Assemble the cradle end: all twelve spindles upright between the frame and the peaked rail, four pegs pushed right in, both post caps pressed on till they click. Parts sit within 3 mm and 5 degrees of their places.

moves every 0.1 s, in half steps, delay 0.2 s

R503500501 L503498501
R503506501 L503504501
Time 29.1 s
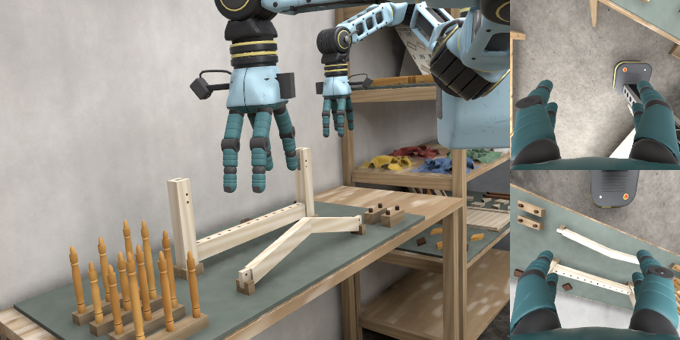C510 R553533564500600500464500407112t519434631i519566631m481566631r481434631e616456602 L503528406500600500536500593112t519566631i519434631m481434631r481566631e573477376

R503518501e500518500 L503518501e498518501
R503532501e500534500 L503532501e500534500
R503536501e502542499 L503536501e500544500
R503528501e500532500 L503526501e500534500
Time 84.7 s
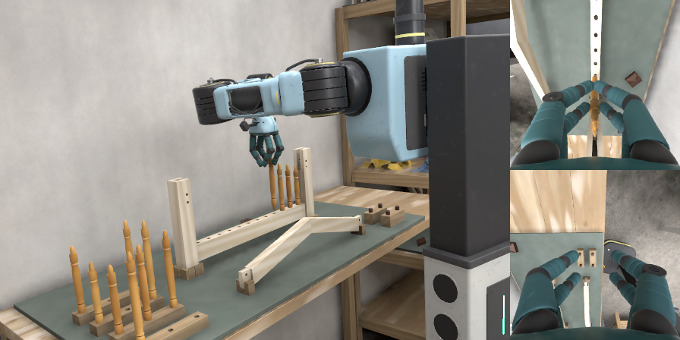C510 R623542638500600500573500432043t519470631i519530631m481530631r481470631e688504600 L505557603500600499427500568000t519505631i519492631m481486631r481514631e478509531

hold
L497504497
L495510498
L496518499
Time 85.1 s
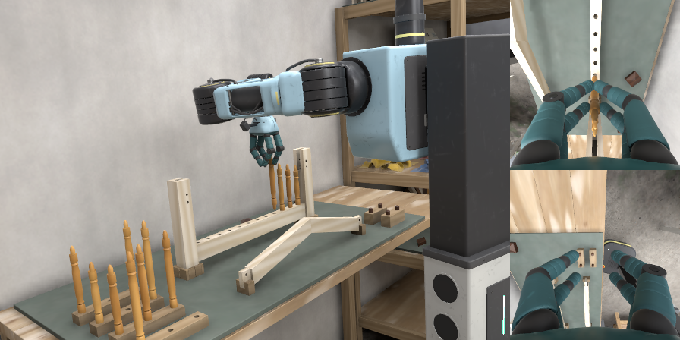C510 R624542638500600500573500432043t519470631i519530631m481530631r481470631e688504600 L505557603500600500427500568000t519505631i519492631m481486631r481514631e478509532

L497524499
L499528498
L501530496
L501522496
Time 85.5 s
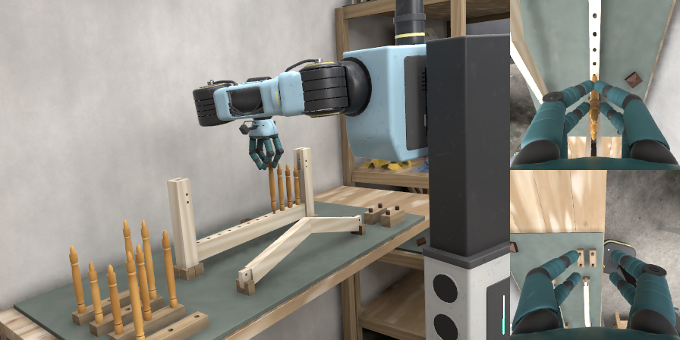C510 R623542638500600500573500432043t519470631i519530631m481530631r481470631e688504600 L505560603500600500427500568000t519505631i519492631m481486631r481514631e478510532

hold
hold
hold
L499498498t500499499i500502499m500505498
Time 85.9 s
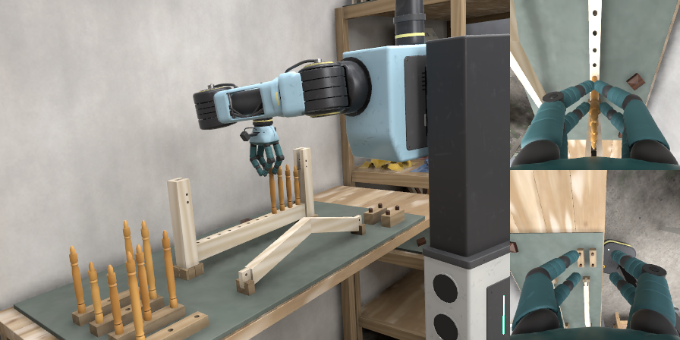C510 R623542638500600500573500432043t519470631i519530631m481530631r481470631e688504600 L505564603500600500427500568000t519505631i519492631m481486631r481514631e478512531

Lt500506500i500496500m500501499r500500499
L499496498t500513501i500490501m500496500r500505500
L499490496t500515501i500487501m500494500r500506500
L497464492m500494500r500506500
L494438483i500495500m500497500r500503500
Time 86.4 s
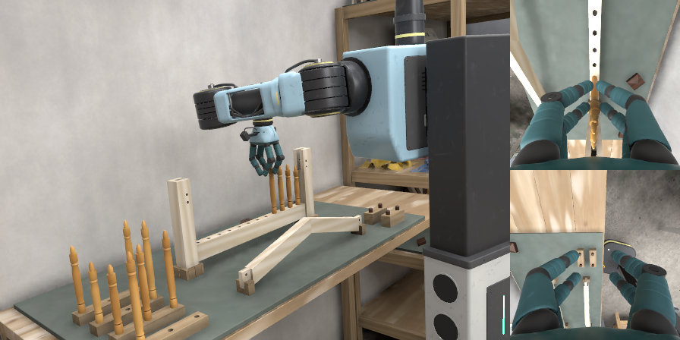C510 R623542638500600500573500432043t519470631i519530631m481530631r481470631e688504600 L505564603500600500427500568007t519511631i519488631m481484631r481516631e478512531

L480432454t500501500
L465442423
L451462398
L445478386
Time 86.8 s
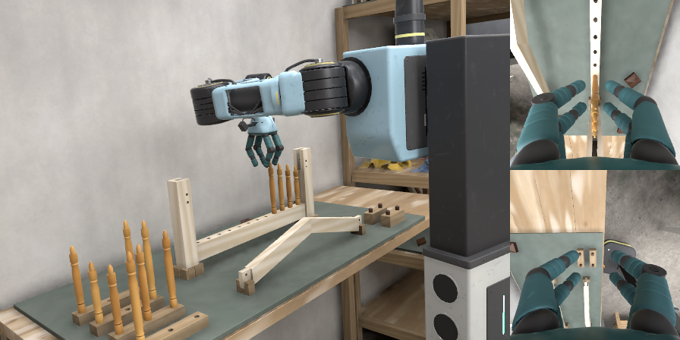C510 R624542638500600500573500432043t519470631i519530631m481530631r481470631e688504600 L504555601500600500427500568026t519521631i519479631m481480631r481521631e476508529

L444486382
L443490380
L444490382
L443490380
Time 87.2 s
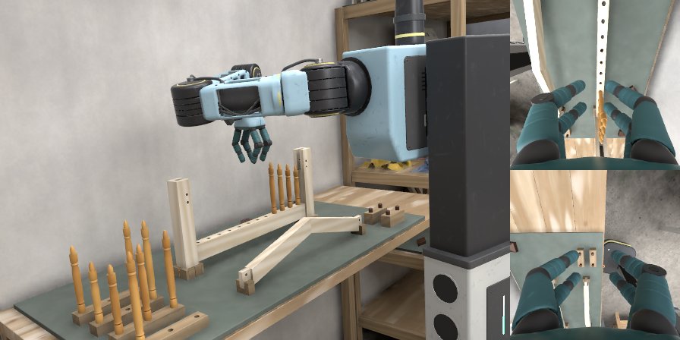C510 R623542638500600500573500432043t519470631i519530631m481530631r481470631e688504600 L494550582500600501427499568026t519521631i519479631m481480631r481521631e468507510

L443488380
L443490380
L444490382
L444490382
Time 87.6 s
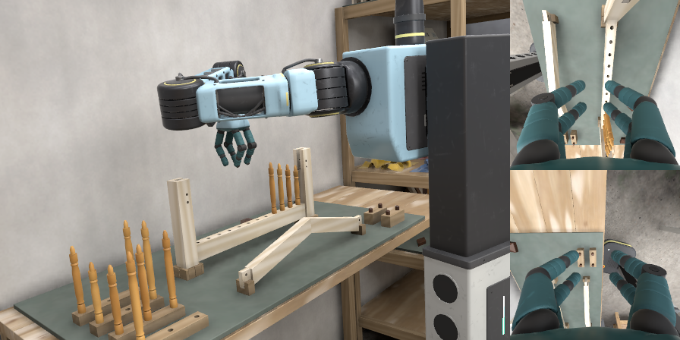C510 R623542638500600500573500432043t519470631i519530631m481530631r481470631e688504600 L484548560500600501427499568026t519521631i519479631m481480631r481521631e467506486

L445490381
L445492381
L445494381
L443494380e565498409
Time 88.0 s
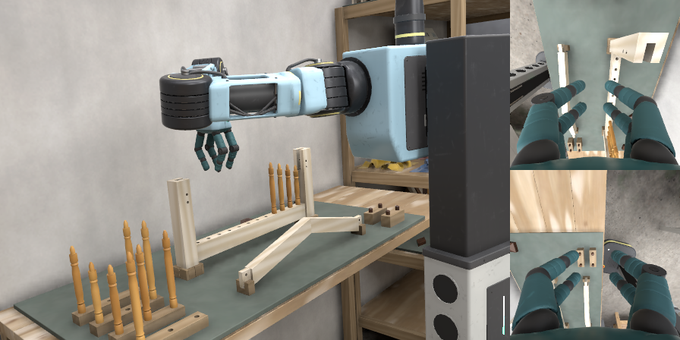C510 R623542638500600500573500432043t519470631i519530631m481530631r481470631e688504600 L474546539500600501427499568026t519521631i519479631m481480631r481521631e473504463

L443496380
L444502382
L444510382
L444518384
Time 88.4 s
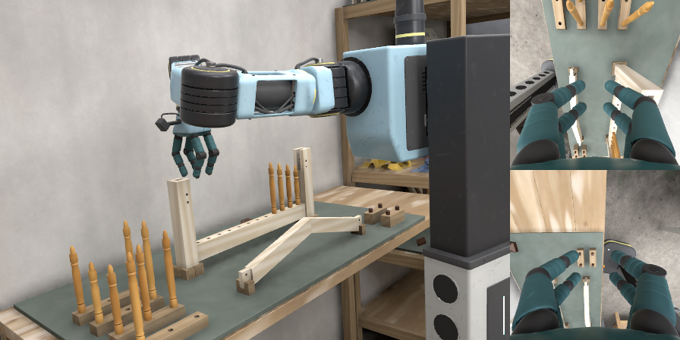C510 R623542638500600500573500432043t519470631i519530631m481530631r481470631e688504600 L463545518500600501427500568026t519521631i519479631m481480631r481521631e485503446

L445530386e557502459
L449542391
L460562410
L470576434
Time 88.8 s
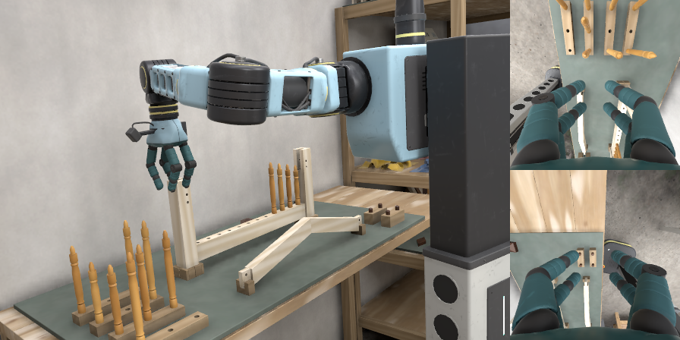C510 R623542638500600500573500432043t519470631i519530631m481530631r481470631e688504600 L453548498501600501427500568026t519521631i519479631m481480631r481521631e497503436

L484586461
L493588481e505506496
L498580494
L501568497
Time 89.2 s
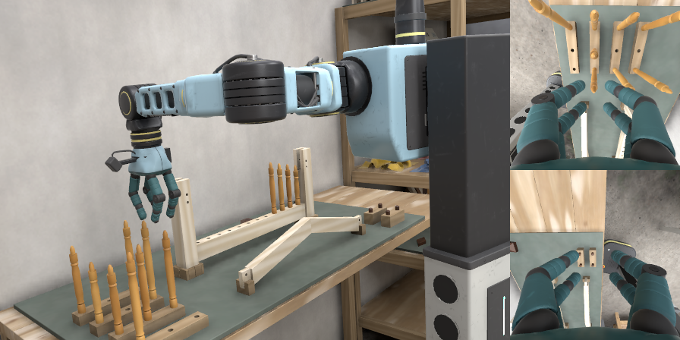C510 R623542638500600500573500432043t519470631i519530631m481530631r481470631e688504600 L447561485501600500427500568026t519521631i519479631m481480631r481521631e503503433

L501542497
hold
hold
L502500499
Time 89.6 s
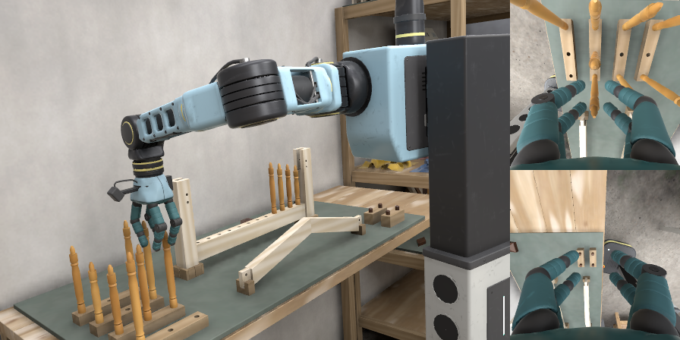C510 R623542638500600500573500432043t519470631i519530631m481530631r481470631e688504600 L447574484500600500427500568026t519521631i519479631m481480631r481521631e501503433

hold
Lt500494500i500506500m500505500r500495500
L502500499
L502502499t500494500i500506500m500505500r500495500
Lt500494500i500506500m500505500r500495500
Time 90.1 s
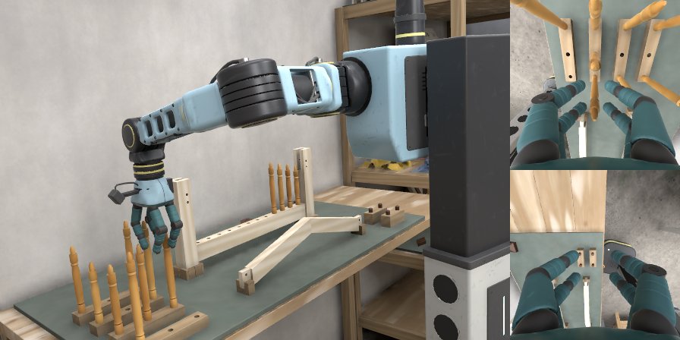C510 R623542638500600500573500432043t519470631i519530631m481530631r481470631e688504600 L447574484500600500427500568023t519520631i519480631m481480631r481520631e501503433

L501502497t500494500i500506500m500505500r500495500
L501502497t500494500i500506500m500501500r500499500
Lt500494500i500506500
Lt500495499i500506499m500500499r500500499
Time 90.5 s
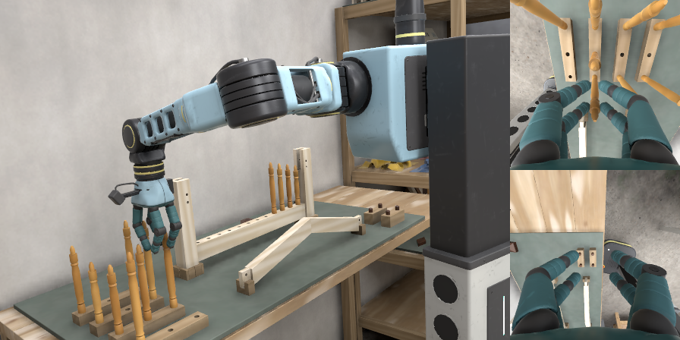C510 R623542638500600500573500432043t519470631i519530631m481530631r481470631e688504600 L447575484500600500427500568007t519511631i519488631m481485632r481515632e501503433

Lt500498499i500503499m500505499r500495499
Lt500496498i500506497m500510497r500490497
Lt500498499i500504498m500507498r500493498
Lt500498499
hold
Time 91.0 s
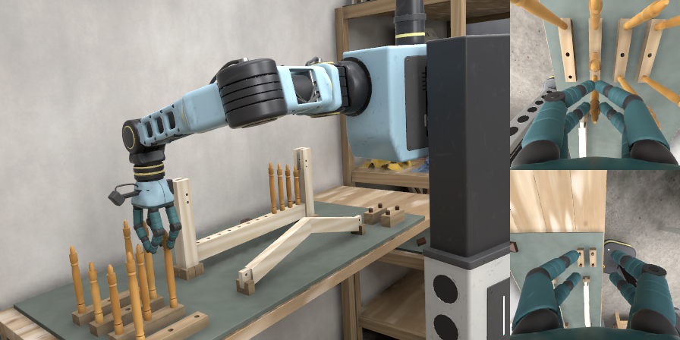C510 R623542638500600500573500432043t519470631i519530631m481530631r481470631e688504600 L447575484500600500427500568000t519506631i519493631m481486632r481514631e501503433

hold
L502498499
L502494499
L502486499
L502458499
L502428499e511498494
L504400501e511500494
L509388507e502502499
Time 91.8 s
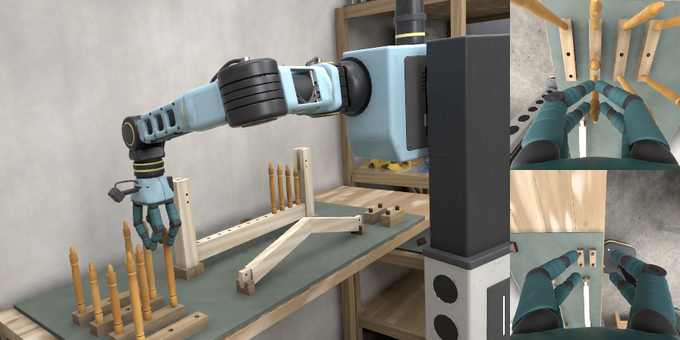C510 R623542638500600500573500432043t519470631i519530631m481530631r481470631e688504600 L447572484500600500427500568000t519506631i519493631m481486632r481514631e502503433

L532408536
L551440567
L563472594
L562488610
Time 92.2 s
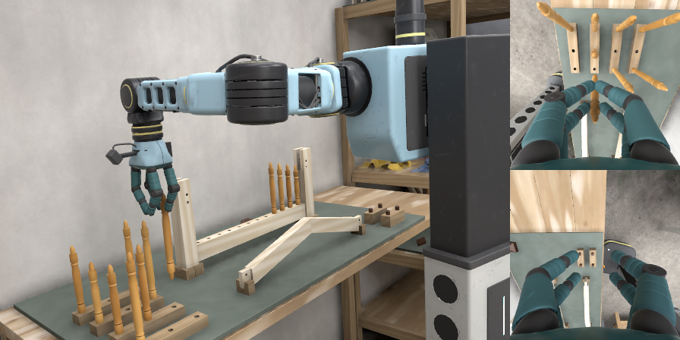C510 R623542638500600500573500432043t519470631i519530631m481530631r481470631e688504600 L449554486499600500427499568000t519506631i519493631m481486632r481514631e503503432

L560498617e433508545
L559500619
L559500619
L558500617
